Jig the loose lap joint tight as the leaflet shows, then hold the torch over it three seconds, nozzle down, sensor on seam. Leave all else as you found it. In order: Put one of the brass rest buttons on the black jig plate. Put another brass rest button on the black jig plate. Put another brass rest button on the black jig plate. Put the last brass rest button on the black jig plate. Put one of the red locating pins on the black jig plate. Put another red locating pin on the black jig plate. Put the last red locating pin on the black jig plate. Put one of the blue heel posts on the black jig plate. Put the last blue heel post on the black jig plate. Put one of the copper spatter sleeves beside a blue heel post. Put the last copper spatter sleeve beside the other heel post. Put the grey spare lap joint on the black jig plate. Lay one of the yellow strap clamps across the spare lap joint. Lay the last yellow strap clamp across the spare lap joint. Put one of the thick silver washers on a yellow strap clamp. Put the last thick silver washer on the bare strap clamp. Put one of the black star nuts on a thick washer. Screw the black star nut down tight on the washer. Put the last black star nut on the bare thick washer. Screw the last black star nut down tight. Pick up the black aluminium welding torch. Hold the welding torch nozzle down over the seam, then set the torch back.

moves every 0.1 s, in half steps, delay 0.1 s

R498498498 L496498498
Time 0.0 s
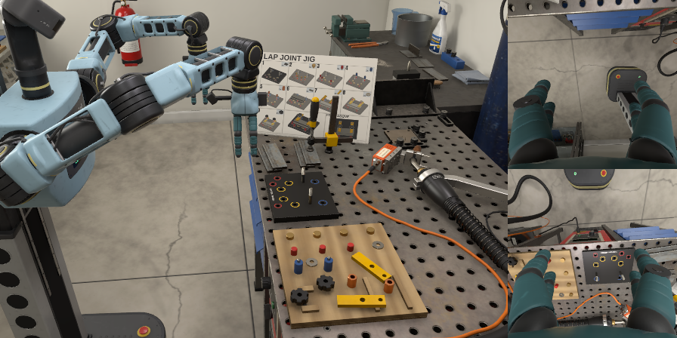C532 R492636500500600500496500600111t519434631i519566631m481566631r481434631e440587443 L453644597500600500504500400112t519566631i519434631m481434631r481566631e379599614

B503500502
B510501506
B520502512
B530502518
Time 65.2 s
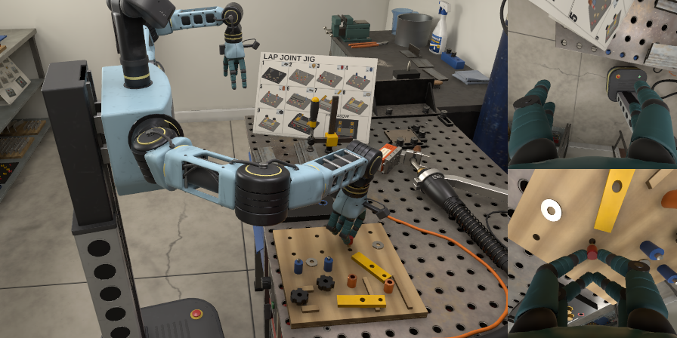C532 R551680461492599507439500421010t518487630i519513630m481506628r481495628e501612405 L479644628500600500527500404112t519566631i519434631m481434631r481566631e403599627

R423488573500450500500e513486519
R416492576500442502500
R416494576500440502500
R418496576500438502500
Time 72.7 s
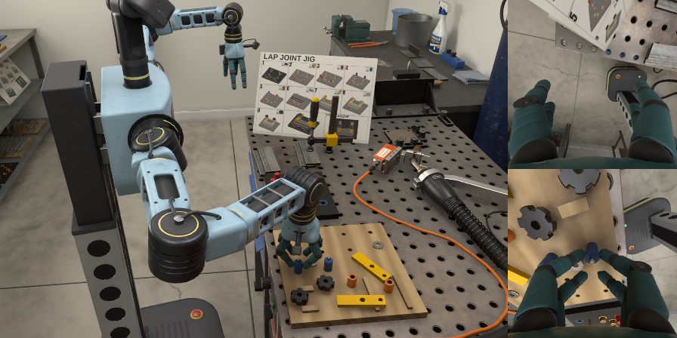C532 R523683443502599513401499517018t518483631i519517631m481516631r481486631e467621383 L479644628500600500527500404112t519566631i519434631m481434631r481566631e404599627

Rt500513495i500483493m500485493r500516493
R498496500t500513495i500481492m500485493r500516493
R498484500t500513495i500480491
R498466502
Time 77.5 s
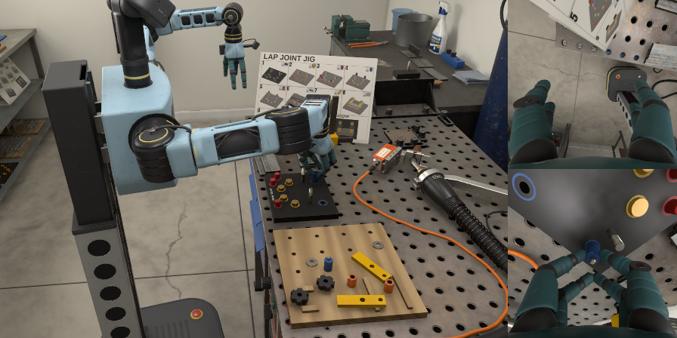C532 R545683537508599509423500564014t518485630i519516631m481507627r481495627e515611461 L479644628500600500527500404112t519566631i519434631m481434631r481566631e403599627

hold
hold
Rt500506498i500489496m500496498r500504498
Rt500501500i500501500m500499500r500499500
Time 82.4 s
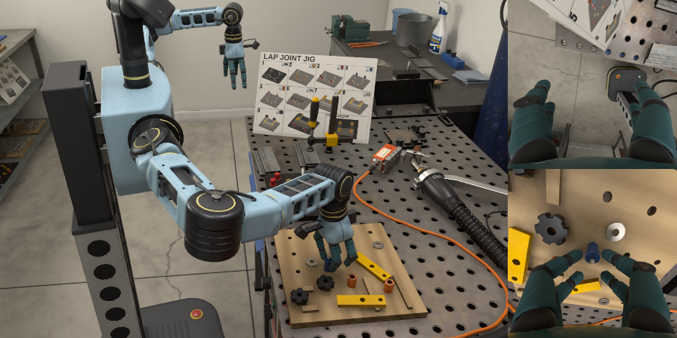C532 R544683442512599504465500594025t518479631i519521631m481520631r481479631e481616389 L479644628500600500527500404112t519566631i519434631m481434631r481566631e403599627

hold
Rt500503501i500497501m500497501r500502501
Rt500504500i500501500r500503500
Rt500499500m500498500r500504500
Rt500503499i500494498m500496499r500503499
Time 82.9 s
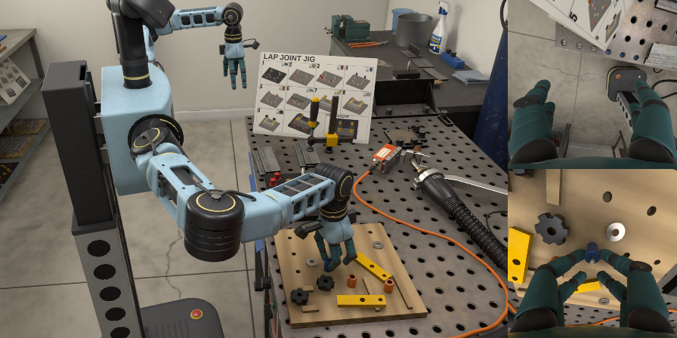C532 R544683442512599504465500594017t518484631i519518631m481514631r481484631e481616389 L479644628500600500527500404112t519566631i519434631m481434631r481566631e403599627

Rt500507497i500486495m500489495r500509496
Rt500513495i500480492m500483492r500515493
Rt500513495i500481492m500485493r500514494
R498496500t500513495i500481492
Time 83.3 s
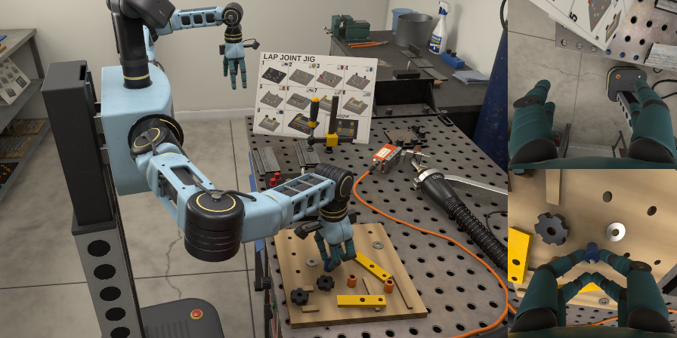C532 R544684442512599504465500594014t518485630i519515631m481505627r481493627e481616389 L479644628500600500527500404112t519566631i519434631m481434631r481566631e403599627

R498482500
R498468502
R499458514
R501456530500496500500
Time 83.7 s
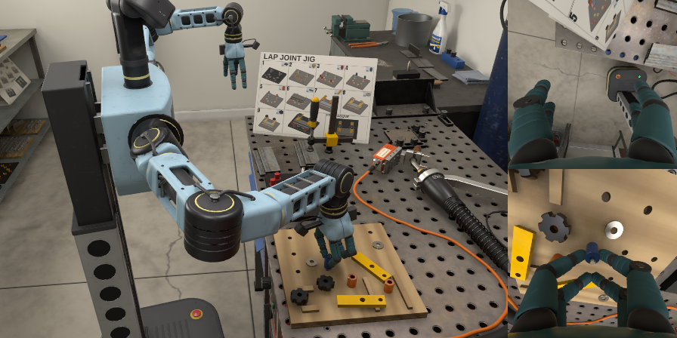C532 R544680442512599504465500594014t518485630i519515631m481504627r481493627e481616389 L479644628500600500527500404112t519566631i519434631m481434631r481566631e403599627

R501464560500490500500
R504474588500482500500
R505482614500476500500e573460557
R506484626502472500500e579456572
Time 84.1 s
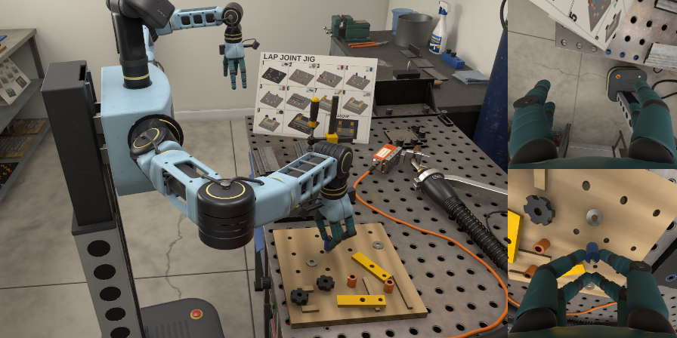C532 R545675453512599505459501591014t518485630i519515631m481504627r481493627e486613392 L479644628500600500527500404112t519566631i519434631m481434631r481566631e403599627

R506486632502470500500
R508486634502468500500
R506486634502466500500
R506488634502466500500
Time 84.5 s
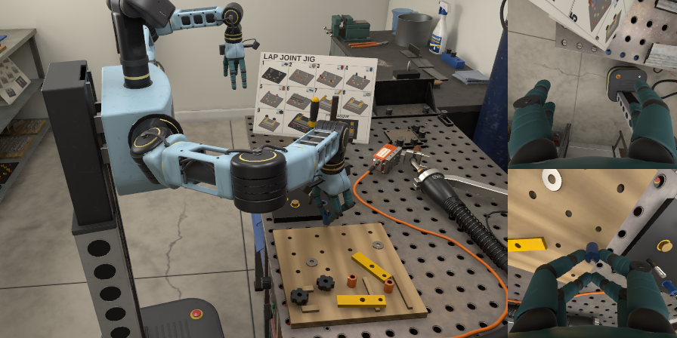C532 R546673476510599506443501582014t518485630i519515631m481504627r481493627e499606405 L479644628500600500527500404112t519566631i519434631m481434631r481566631e403599627

R506488634502468500500
R506494632502470498500e549488608
R505506618502474498500
R504522598502478498500
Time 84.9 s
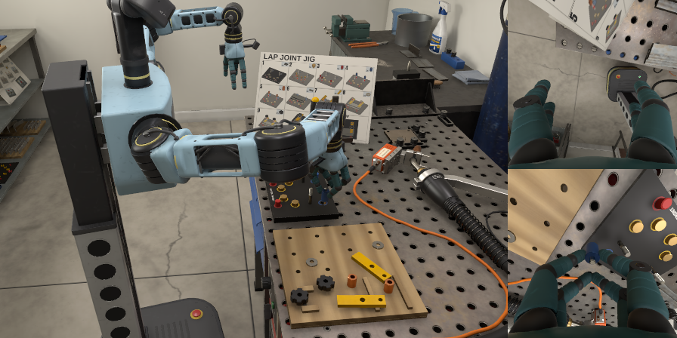C532 R547671499508599508429500570014t518485630i519515631m481504627r481493627e510603423 L479644628500600500527500404112t519566631i519434631m481434631r481566631e403599627

R503536564502484498500
R502544534
R501534512
hold
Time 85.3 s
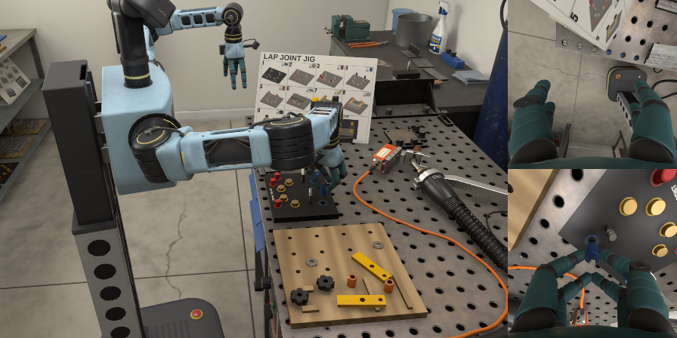C532 R548677510508599509423500564014t518485630i519515631m481504627r481493627e514605435 L479644628500600500527500404112t519566631i519434631m481434631r481566631e403599627

hold
hold
hold
R498502496
R498504494
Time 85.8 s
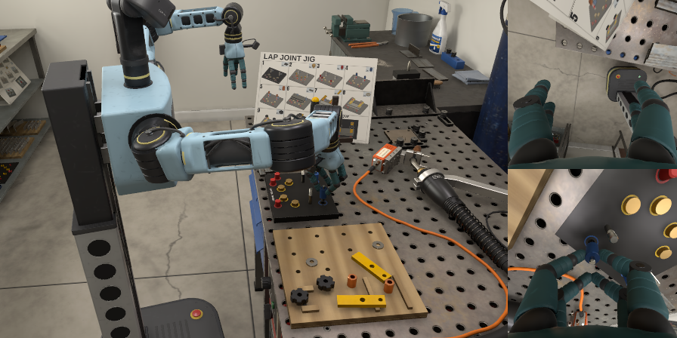C532 R548679510508599510423500564014t518485630i519515631m481504627r481493627e514606436 L479644628500600500527500404112t519566631i519434631m481434631r481566631e403599627

R498510496
R498514496
R498512498
hold
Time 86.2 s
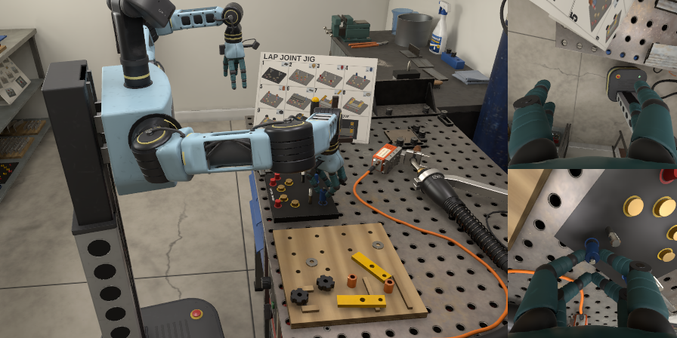C532 R548681510508599509423500564014t518485630i519515631m481504627r481493627e514606436 L479644628500600500527500404112t519566631i519434631m481434631r481566631e403599627

hold
hold
R500504498
R500508496
R500512496
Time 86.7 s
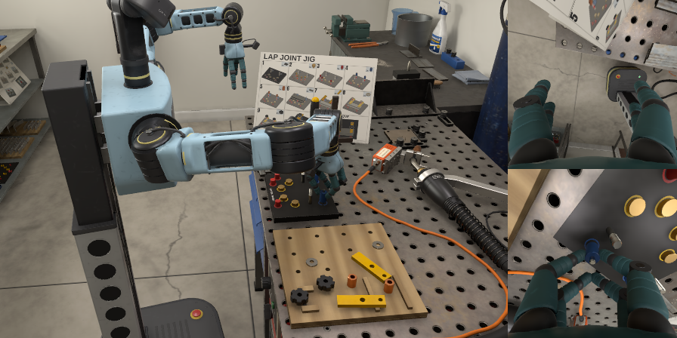C532 R548682510508599510423500564014t518485630i519515631m481504627r481493627e515607436 L479644628500600500527500404112t519566631i519434631m481434631r481566631e403599627

R498510496
R498506498
R498502498
hold
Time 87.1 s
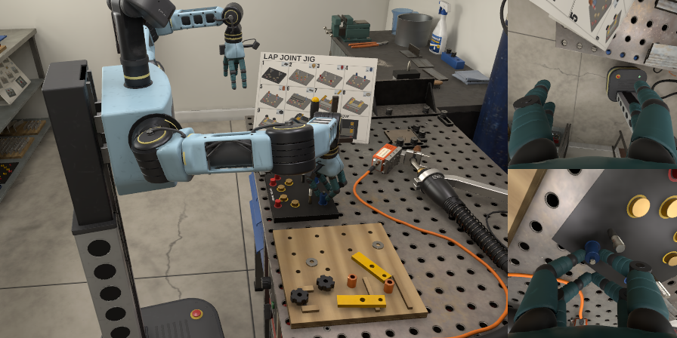C532 R548684510508599510423500564014t518485630i519515631m481504627r481493627e515608436 L479644628500600500527500404112t519566631i519434631m481434631r481566631e403599627

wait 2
Rt500509497i500485494m500493497r500507497
Rt500503499i500495498m500498499r500502499
Rt500499500i500501500m500501500r500499500
Rt500497500i500503500m500503500r500497500
Rt500495500i500505500m500505500r500495500
Rt500492500i500508500m500513502r500490502
R498500498t500495500i500505500m500514503r500489503
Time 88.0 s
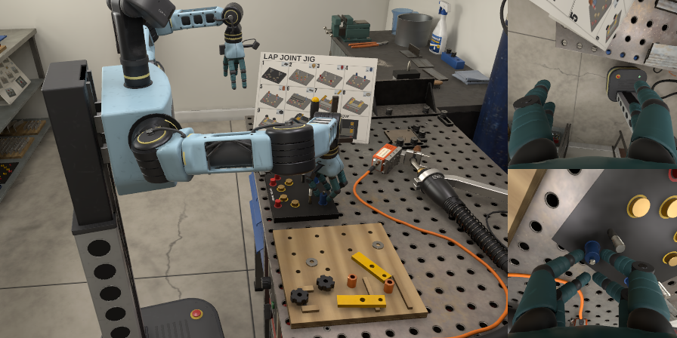C532 R548684510508599510423500564023t518480631i519519631m481509628r481489628e515608436 L479644628500600500527500404112t519566631i519434631m481434631r481566631e403599627

Rm500512502r500491502
R498496498r500494501
R498476498m500504501r500496501
R498452494
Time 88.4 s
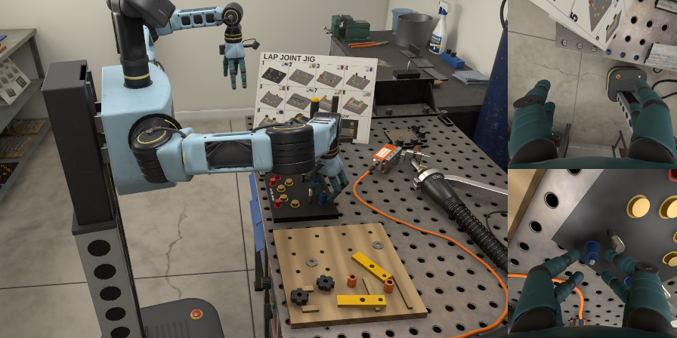C532 R548683510508599510423500564030t518476631i519523631m481522630r481478630e515608436 L479644628500600500527500404112t519566631i519434631m481434631r481566631e403599627

R501438484
R502436466
R503448436
R506462410
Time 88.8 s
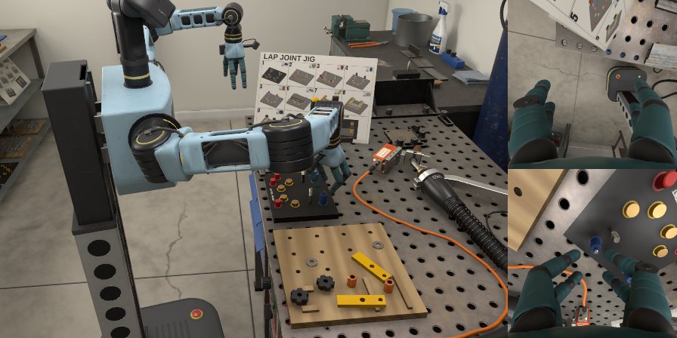C532 R548674506509599510423501564030t518476631i519523631m481523631r481477631e513604433 L479644628500600500527500404112t519566631i519434631m481434631r481566631e403599627

R507480388500502502500e466498414
R508494376e458502410
R508502370500504502500
R508504370
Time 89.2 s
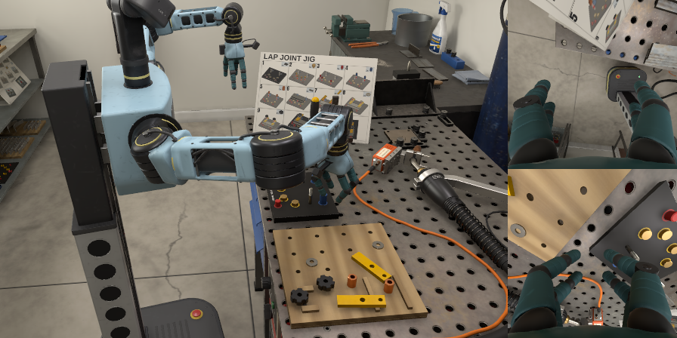C532 R550670488509599510424500565030t518476631i519523631m481523631r481477631e508603419 L479644628500600500527500404112t519566631i519434631m481434631r481566631e403599627

R508506368500504500500
R508506368
R508506368498504500500
R508506368
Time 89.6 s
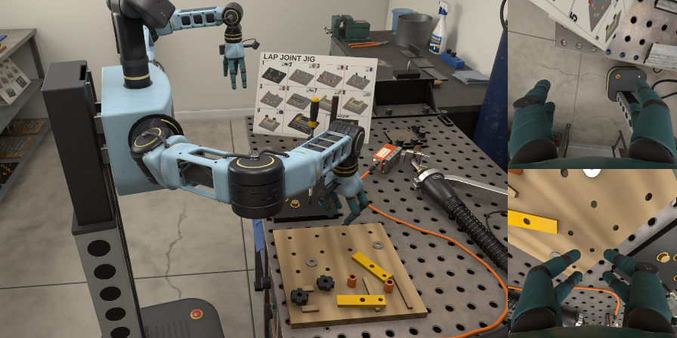C532 R552671466509599511425500566030t518476631i519523631m481523631r481477631e498607404 L479644628500600500527500404112t519566631i519434631m481434631r481566631e403599627

R508506368
R510506370498502500500
R507508380
R507512394500504500500
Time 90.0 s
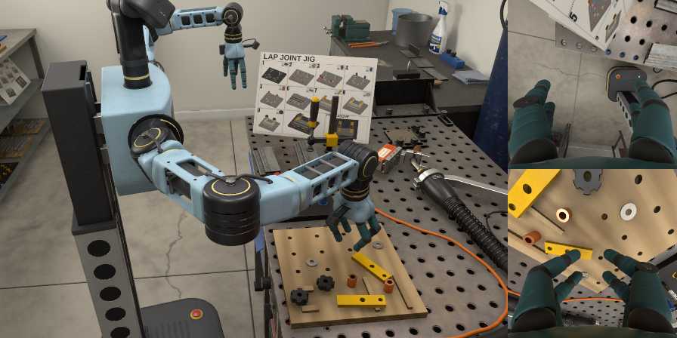C532 R554672444509599510426500567030t518476631i519523631m481523631r481477631e488612394 L479644628500600500527500404112t519566631i519434631m481434631r481566631e403599627

R504522422
R502528448
R499522474
R500512490498500500500
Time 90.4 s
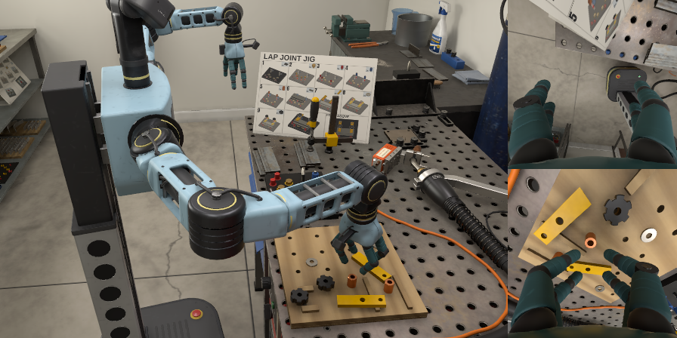C532 R555676432509599511427499568030t518476631i519523631m481523631r481477631e483615390 L479644628500600500527500404112t519566631i519434631m481434631r481566631e403599627

hold
R498500500
hold
hold
hold
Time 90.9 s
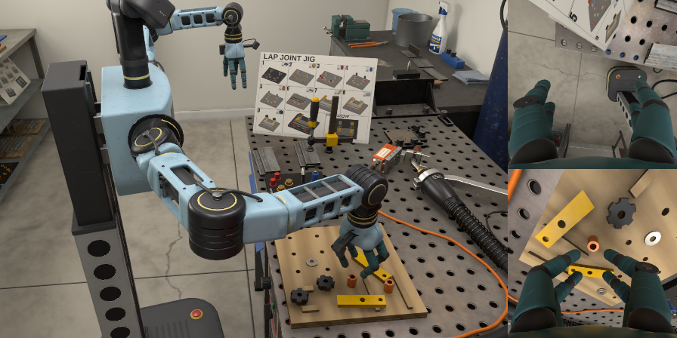C532 R555677431509599510427500568030t518476631i519523631m481523631r481477631e482616390 L479644628500600500527500404112t519566631i519434631m481434631r481566631e403599627

R496518500
R496536500
R496542500
R496534500t500505500i500495500m500495500r500505500e506496506
R496522500t500510500i500491500
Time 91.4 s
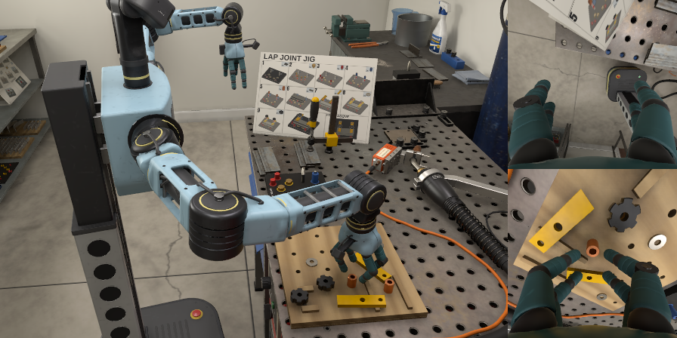C532 R555681431509599510427500568030t518476631i519523631m481523631r481477631e483616390 L479644628500600500527500404112t519566631i519434631m481434631r481566631e403599627

Rt500504500i500496500m500495500
Rt500504500i500496500m500495500r500505500
R498500500498500500500t500503500i500496500m500495500
Rt500501500i500499500m500499500r500501500
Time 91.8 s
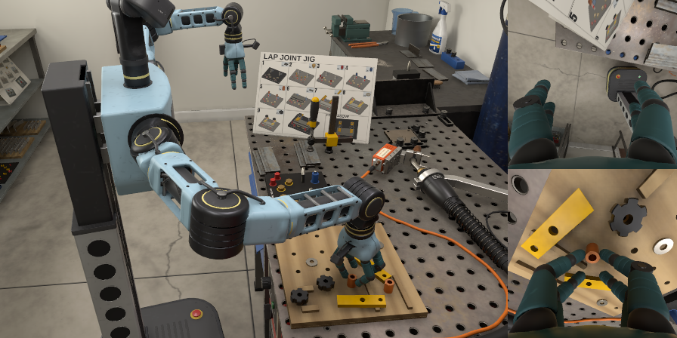C532 R554684431509599510427500568018t518483631i519517631m481518631r481482631e483616390 L479644628500600500527500404112t519566631i519434631m481434631r481566631e403599627

Rt500503499i500494498m500495498r500505498
Rt500507497i500489495m500490496r500510496
R498496500t500509496i500486494m500488495r500512495
R498484502i500487495
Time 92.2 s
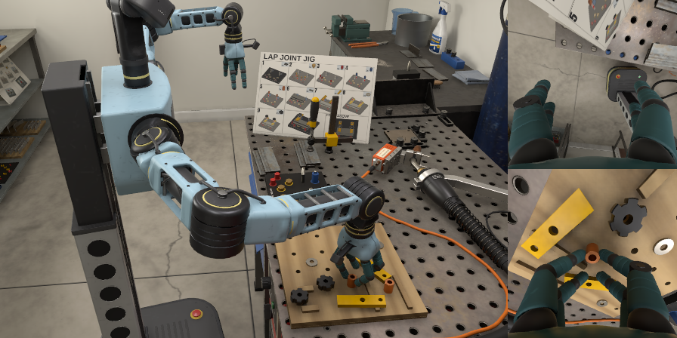C532 R554684431509599509427500568014t518485631i519515630m481512629r481488629e483615390 L479644628500600500527500404112t519566631i519434631m481434631r481566631e403599627

R496470508t500509497i500486495m500494498r500506498
R491462530500492500500
R485462557500480500500
R480468589500466500500
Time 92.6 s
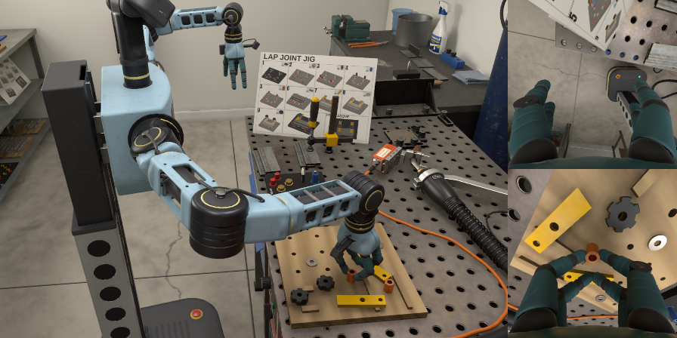C532 R554681433509599509426500567013t518486630i519515630m481506627r481493627e483615390 L479644628500600500527500404112t519566631i519434631m481434631r481566631e403599627

R473474609500456500500
R470480621502450500500
R470482621502446500500
R471484617502446500500e552470548
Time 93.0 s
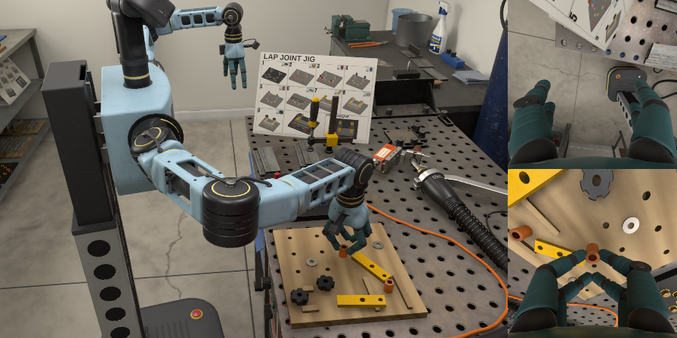C532 R550676450507599510413501549013t518486630i519515631m481506628r481493628e489612394 L479644628500600500527500404112t519566631i519434631m481434631r481566631e403599627

R471484613502446500500e554472554
R473484611502444500500
R473484609502444500500
R473484607502444500500
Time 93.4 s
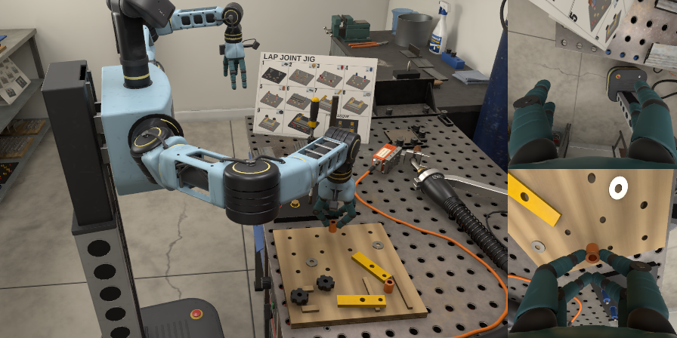C532 R545673469503599512402500518013t518486630i519515631m481506628r481493628e498608403 L479644628500600500527500404112t519566631i519434631m481434631r481566631e403599627

R473484605502446500500
R475484605502446500500
R473484607502446500500
R473484609500444500500e540482590
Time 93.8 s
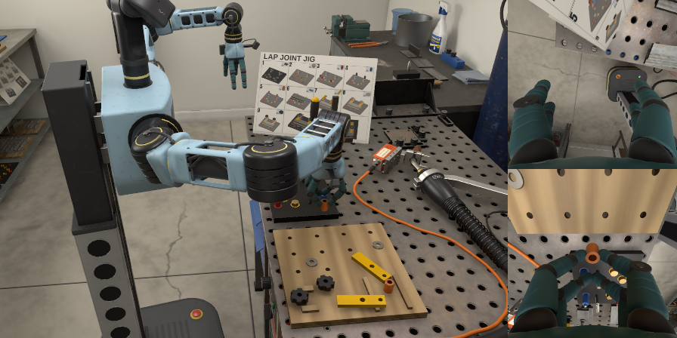C532 R541671488498599512401500486013t518486630i519515631m481506628r481493628e506605414 L479644628500600500527500404112t519566631i519434631m481434631r481566631e403599627

R473484609500444500500
R473484613502446500500
R471484615502446500500
R470482621502448500500
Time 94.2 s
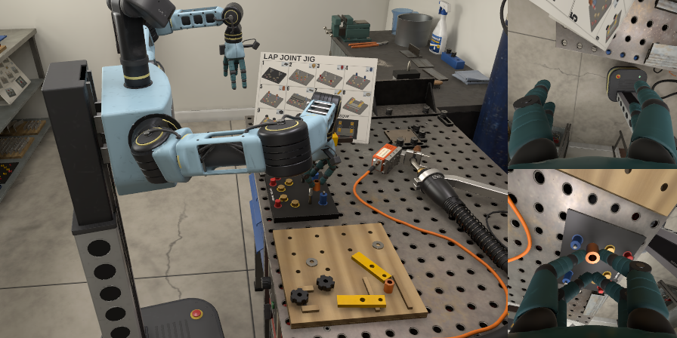C532 R537668507494599511411500454013t518486630i519515631m481506628r481493628e512603430 L479644628500600500527500404112t519566631i519434631m481434631r481566631e403599627

R470482621502448500500
R473490611502456500500
R476498591502466500500
R483514561502478498500
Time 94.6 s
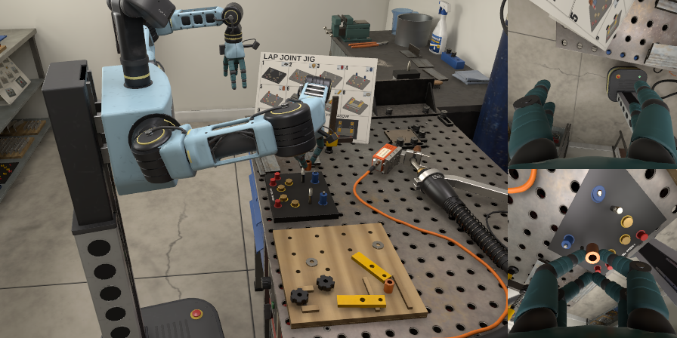C532 R532666527490599508429499430013t518486630i519515631m481506628r481493628e515603450 L479644628500600500527500404112t519566631i519434631m481434631r481566631e403599627

R491524532502488498500
R497522512
hold
hold
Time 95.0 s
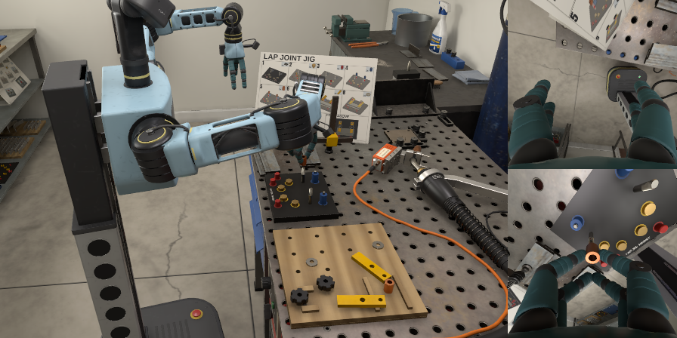C532 R530669536490599508436499423013t518486630i519515631m481506628r481493628e515606458 L479644628500600500527500404112t519566631i519434631m481434631r481566631e403599627

hold
hold
R500502496
R502506494
R502510494
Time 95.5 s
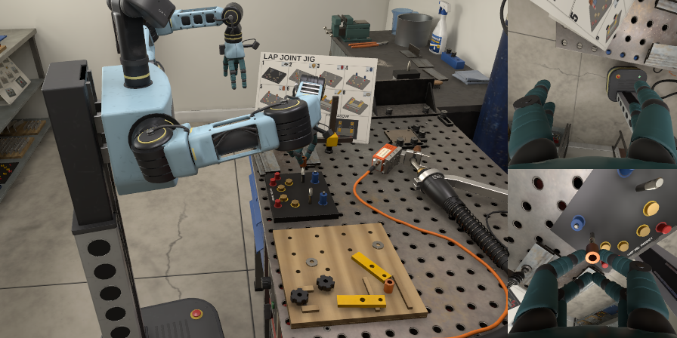C532 R530670536490599508436500423013t518486630i519515631m481506628r481493628e515606458 L479644628500600500527500404112t519566631i519434631m481434631r481566631e403599627

R500514496
R498516498
R498522498
R498528498
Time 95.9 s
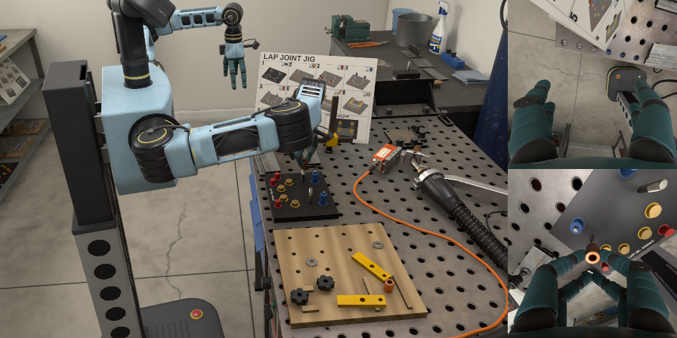C532 R530672536490599508436500423013t518486630i519515631m481506628r481493628e515607458 L479644628500600500527500404112t519566631i519434631m481434631r481566631e403599627

R500534498
R500536498
R498538496
R498536496
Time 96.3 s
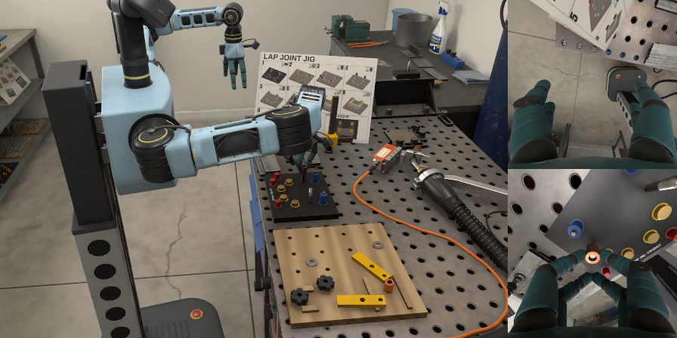C532 R530677536490599508436499423013t518486630i519515631m481506628r481493628e516610458 L479644628500600500527500404112t519566631i519434631m481434631r481566631e403599627

R498530496
R498524498
R498518498
hold
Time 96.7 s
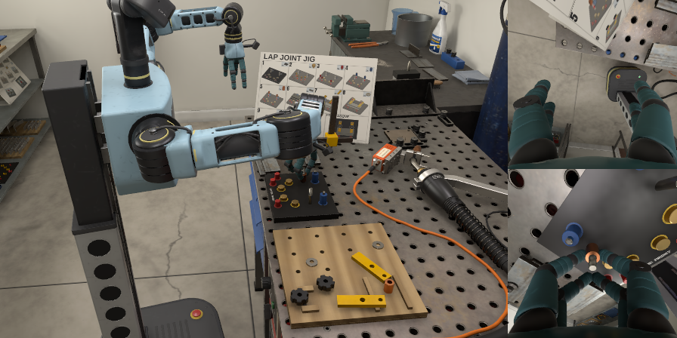C532 R530683536490599508436500423013t518486630i519515631m481506628r481493628e516612459 L479644628500600500527500404112t519566631i519434631m481434631r481566631e403599627

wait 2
Rt500506498i500489496m500497499r500503499
Rt500502500i500496499m500499500r500501500
Rt500499500i500501500m500501500r500499500
Rt500497500i500503500m500503500r500497500
Rt500495500i500505500m500505500r500495500
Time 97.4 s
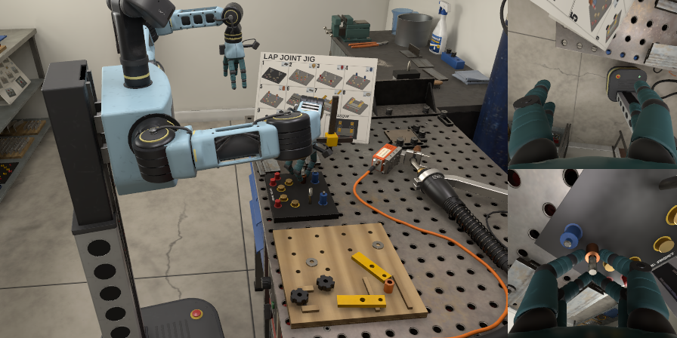C532 R530684536490599508436500423016t518484631i519516631m481507628r481492628e516613459 L479644628500600500527500404112t519566631i519434631m481434631r481566631e403599627

Rt500492500i500508500m500512502r500489502
Rt500495500i500505500m500512502r500488502
Rm500510502r500490502
R498494498m500507501
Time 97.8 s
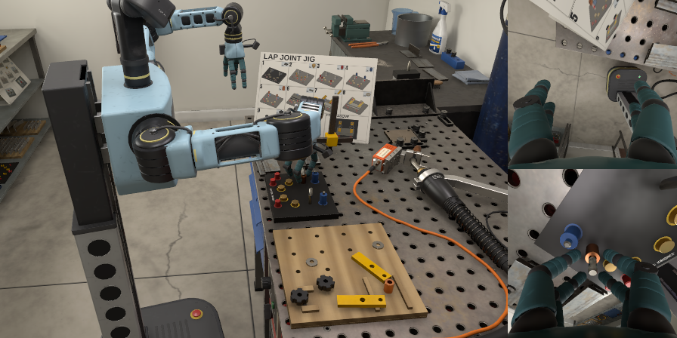C532 R530685536490599508436500423029t518477631i519523631m481518630r481482630e516613459 L479644628500600500527500404112t519566631i519434631m481434631r481566631e403599627

R498472498m500504501r500496501
R500448498
R500436494e496466494
R503438484500502500500
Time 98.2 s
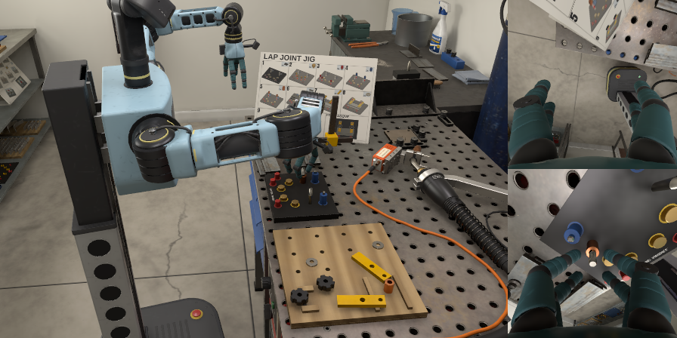C532 R531679536490599508436500423030t518477631i519523631m481523631r481477631e516611458 L479644628500600500527500404112t519566631i519434631m481434631r481566631e403599627

R512452460500510500500t500499500
R523468433500520500500
R534484403500534500500
R543492384500542500500
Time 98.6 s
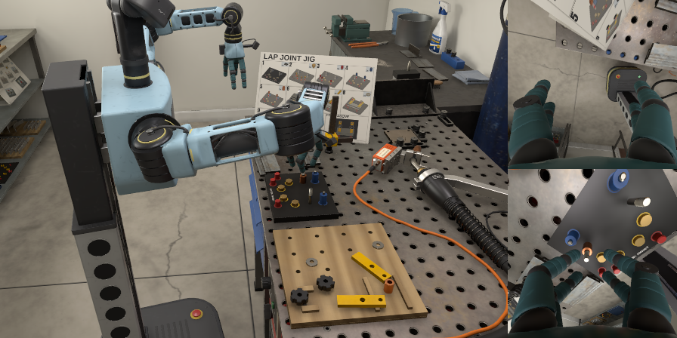C532 R533672529491599509431500428030t518476631i519523631m481523631r481477631e516606453 L479644628500600500527500404112t519566631i519434631m481434631r481566631e403599627

R546498376500548502500
R544500376500550502500
R544502378500552502500
R541502382500554500500e472498413
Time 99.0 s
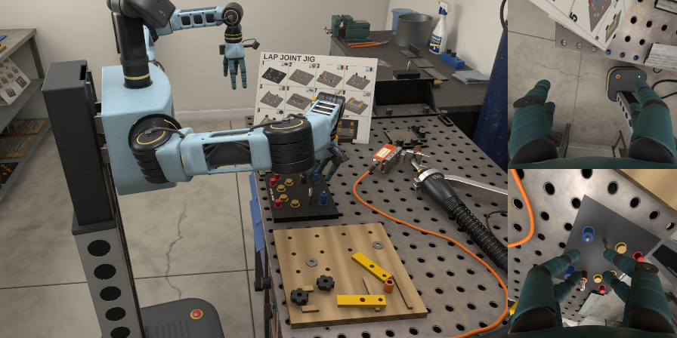C532 R541671508494599512413500450030t518476631i519523631m481523631r481477631e514605435 L479644628500600500527500404112t519566631i519434631m481434631r481566631e403599627

R541502386498554500500
R539502388498552500500
R539502392498552502500
R539500392500552500500
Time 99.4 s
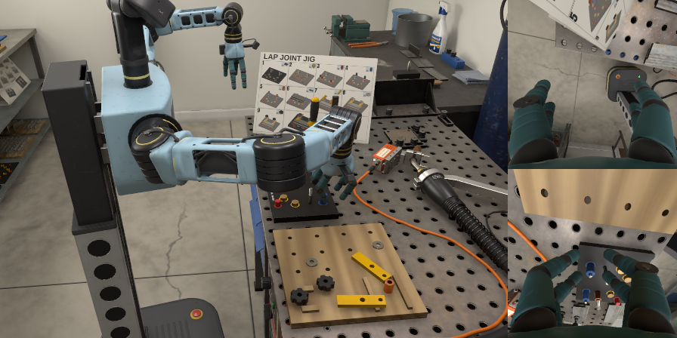C532 R549672489497599513402500480030t518476631i519523631m481523631r481477631e509606420 L479644628500600500527500404112t519566631i519434631m481434631r481566631e403599628

R539500392500552500500
R539502392500552500500
R539502392498552500500
R539502390498552500500e472506463
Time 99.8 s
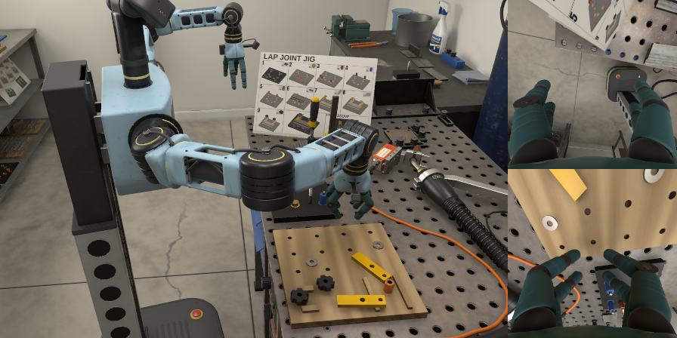C532 R556672471501599514401500511030t518476631i519523631m481523631r481477631e503608409 L479644628500600500527500404112t519566631i519434631m481434631r481566631e403599627

R541500388498552500500e471504467
R541500384500552500500e475506471
R543500380500552500500e477508475
R546502376498552500500
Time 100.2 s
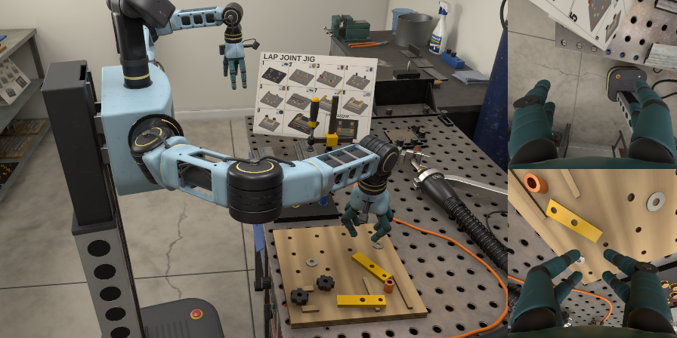C532 R564672452505599513408499540030t518476631i519523631m481523631r481477631e498609403 L479644628500600500527500404112t519566631i519434631m481434631r481566631e403599627

R543504380498548500500
R541508390498542500500
R530518417498530498500
R521526445498518498500
